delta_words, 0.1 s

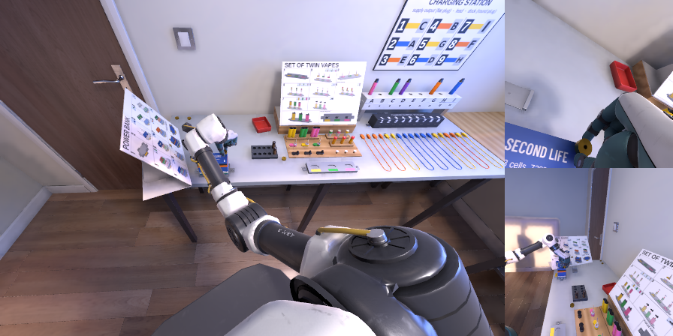R -108 542 567, 1 100 0, 22 0 98, 7, tips 15 31 124, 16 61 125, 6 45 63, -10 43 56, -22 42 51. Base. Head -32 47. Camera 646, 1 75 66, 100 -2 0

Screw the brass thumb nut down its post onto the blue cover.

R right 0 close 7t500497500i500503500m500500502r501499502l501499501 B500500500 E500500
